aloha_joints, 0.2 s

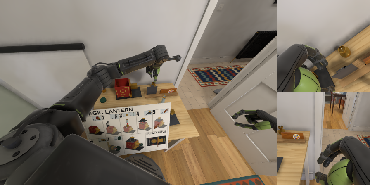R joints 46 87 -62 102 138 -31 -23, 467 -329 984, 4 59 -80, 97 18 19, 16, tips 15 31 124, 23 62 125, 7 63 126, -10 40 66, -22 39 60. L joints 77 22 -68 82 44 -100 77, 601 132 994, -12 -5 -99, -88 -47 13, 45, tips 15 -17 124, 24 -77 125, 6 -77 125, -10 -40 66, -22 -39 59. Torso joints 445. Base. Head 22 49. Camera 109 41 1411, 60 25 -76, 38 -92 0
[1.339, 0.382, -1.195, 1.425, 0.772, -1.741, 1.338, 0.47, 0.015, -0.017, 0.124, 0.024, -0.077, 0.125, 0.006, -0.077, 0.125, -0.010, -0.040, 0.066, -0.022, -0.039, 0.059, 0.809, 1.526, -1.077, 1.776, 2.407, -0.544, -0.400, 0.17, 0.015, 0.031, 0.124, 0.023, 0.062, 0.125, 0.007, 0.063, 0.126, -0.010, 0.040, 0.066, -0.022, 0.039, 0.060, 0.445, 0.000, 0.000, 0.000, 0.392, 0.848]

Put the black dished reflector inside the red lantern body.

[1.352, 0.291, -1.280, 1.282, 0.681, -1.725, 1.295, 0.47, 0.015, -0.017, 0.124, 0.024, -0.077, 0.125, 0.006, -0.077, 0.125, -0.010, -0.040, 0.066, -0.022, -0.039, 0.059, 0.809, 1.527, -1.077, 1.777, 2.408, -0.543, -0.401, 0.17, 0.015, 0.031, 0.124, 0.023, 0.062, 0.125, 0.007, 0.063, 0.126, -0.010, 0.040, 0.065, -0.022, 0.039, 0.060, 0.445, 0.000, 0.000, -0.001, 0.392, 0.848]
